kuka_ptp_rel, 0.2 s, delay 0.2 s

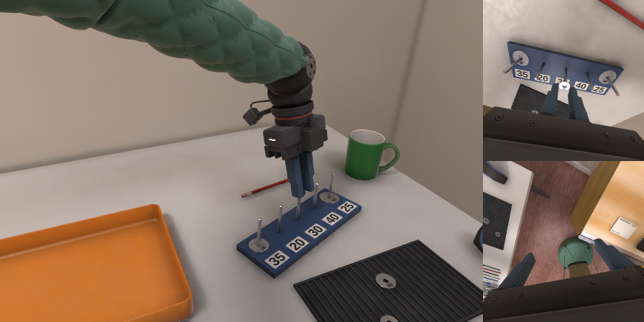R joints 107 27 -84 109 -71 98 -96, 640 38 303, 0 0 -100, 0 -100 0, 110. L joints -46 127 22 84 136 -68 75, 794 570 90, -8 -25 -97, 95 -31 0, 19. Torso joints 533. Camera 283 407 441, 76 43 -49, 49 -87 0

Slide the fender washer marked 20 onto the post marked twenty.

L: PTP_REL {A1 2.74, A2 -1.65, A3 -1.27, A4 2.19, A5 -1.25, A6 -0.56, A7 0.71}
L: GRIP(13.2)
